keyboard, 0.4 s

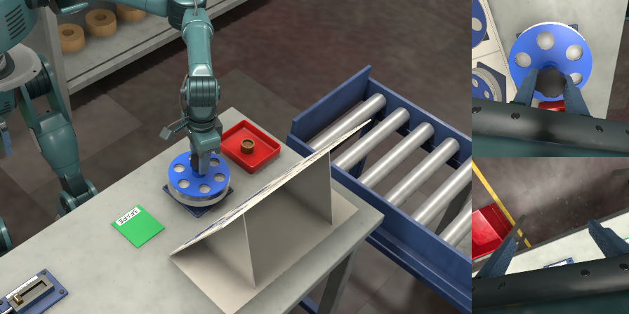R -451 980 865, 0 100 0, 83 0 56, 110. L -4 1050 954, 1 100 0, -42 0 91, 38. Base. Camera 1151, 5 73 68, 100 -7 0

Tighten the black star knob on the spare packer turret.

L> s1 e46 x12
